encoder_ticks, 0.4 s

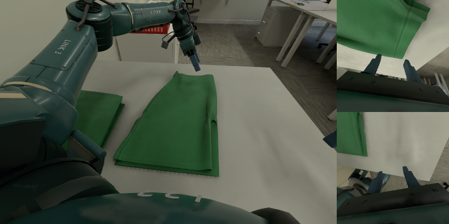R joints 116 40 -102 99 -55 88 -167, 414 -132 943, -18 19 -96, 68 -69 -26, 54. L joints 104 37 -113 50 -49 70 -56, 646 283 877, 21 -42 -88, 88 48 -1, 62. Torso joints 245. Base. Head 35 45. Camera 96 47 1176, 58 40 -71, 57 -82 0
3373,2506,882,3180,1426,3051,145,54,3229,2470,762,2611,1493,2848,1405,62,245,0,0,2048,2445,2560

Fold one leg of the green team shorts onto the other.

3373,2505,883,3180,1426,3051,145,54,3224,2435,731,2598,1457,2861,1430,62,245,0,0,2048,2445,2560
